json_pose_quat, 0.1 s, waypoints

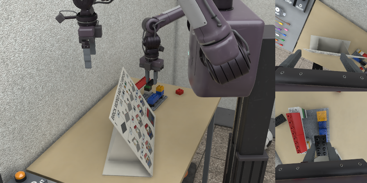R 257 -425 140, 0 0 -100, -87 49 0, 31. L 481 -11 446, 0 0 -100, 0 -100 0, 110. Base. Camera 305 1059 902, 1 -87 -48, -100 -1 -1
{"right": {"position": [0.257, -0.425, 0.140], "rotation": [0.001, -0.504, 0.864, 0.000], "gripper": 0.031}, "left": {"position": [0.481, -0.011, 0.446], "rotation": [0.001, -1.000, 0.000, 0.001], "gripper": 0.110}, "base": [0.000, 0.000, 0.000]}

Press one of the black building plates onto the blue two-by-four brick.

{"right": {"position": [0.249, -0.420, 0.114], "rotation": [0.000, -0.494, 0.869, 0.002], "gripper": 0.000}, "left": {"position": [0.483, -0.011, 0.446]}}
